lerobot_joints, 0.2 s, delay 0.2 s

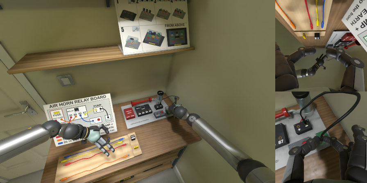R joints 15 40 -24 89 -11 -47 148, 686 -388 112, 73 -17 -66, -21 -98 2, 4, tips 0 -11 144, 23 78 145, 0 11 146, -23 79 145. L joints 59 53 -86 102 -36 3 -46, 521 95 133, 17 -67 -72, 98 14 10, 21, tips 0 20 129, 23 -103 129, 0 -19 131, -23 -101 131. Torso joints 904. Base. Camera 139 -16 791, 75 -14 -64, -18 -98 0
{"right_j1.pos": 15.0, "right_j2.pos": 39.5, "right_j3.pos": -24.1, "right_j4.pos": 89.0, "right_j5.pos": -11.4, "right_j6.pos": -47.0, "right_j7.pos": 147.5, "right_grip.pos": 3, "right_thumb_x.pos": 0.0, "right_thumb_y.pos": -11.0, "right_thumb_z.pos": 143.9, "right_index_x.pos": 23.0, "right_index_y.pos": 77.7, "right_index_z.pos": 145.4, "right_middle_x.pos": 0.0, "right_middle_y.pos": 10.7, "right_middle_z.pos": 146.2, "right_ring_x.pos": -23.0, "right_ring_y.pos": 79.1, "right_ring_z.pos": 144.9, "left_j1.pos": 59.0, "left_j2.pos": 52.6, "left_j3.pos": -86.1, "left_j4.pos": 101.6, "left_j5.pos": -35.5, "left_j6.pos": 3.3, "left_j7.pos": -45.6, "left_grip.pos": 17, "left_thumb_x.pos": 0.0, "left_thumb_y.pos": 20.0, "left_thumb_z.pos": 128.8, "left_index_x.pos": 23.0, "left_index_y.pos": -102.8, "left_index_z.pos": 129.1, "left_middle_x.pos": 0.0, "left_middle_y.pos": -18.9, "left_middle_z.pos": 130.7, "left_ring_x.pos": -23.0, "left_ring_y.pos": -100.6, "left_ring_z.pos": 131.0, "t1.pos": 904.0, "forward.pos": 0.0, "left.pos": 0.0, "turn_left.pos": 0.0}

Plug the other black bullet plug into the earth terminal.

{"right_j1.pos": 20.3, "right_j2.pos": 37.2, "right_j3.pos": -25.7, "right_j4.pos": 81.3, "right_j5.pos": -11.6, "right_j6.pos": -44.7, "right_j7.pos": 145.7, "right_grip.pos": 0, "right_thumb_x.pos": 0.0, "right_thumb_y.pos": 7.0, "right_thumb_z.pos": 134.9, "right_index_x.pos": 23.0, "right_index_y.pos": 77.6, "right_index_z.pos": 145.5, "right_middle_x.pos": 0.0, "right_middle_y.pos": -19.2, "right_middle_z.pos": 128.2, "right_ring_x.pos": -23.0, "right_ring_y.pos": 78.8, "right_ring_z.pos": 145.1, "left_j1.pos": 61.9, "left_j2.pos": 60.3, "left_j3.pos": -87.1, "left_j4.pos": 102.5, "left_j5.pos": -44.6, "left_j6.pos": 4.4, "left_j7.pos": -46.7, "left_grip.pos": 17, "left_thumb_x.pos": 0.0, "left_thumb_y.pos": 19.8, "left_thumb_z.pos": 128.9, "left_index_x.pos": 23.0, "left_index_y.pos": -102.8, "left_index_z.pos": 129.2, "left_middle_x.pos": 0.0, "left_middle_y.pos": -18.9, "left_middle_z.pos": 130.8, "left_ring_x.pos": -23.0, "left_ring_y.pos": -103.2, "left_ring_z.pos": 128.4, "t1.pos": 905.1, "forward.pos": 0.0, "left.pos": 0.0, "turn_left.pos": 0.0}
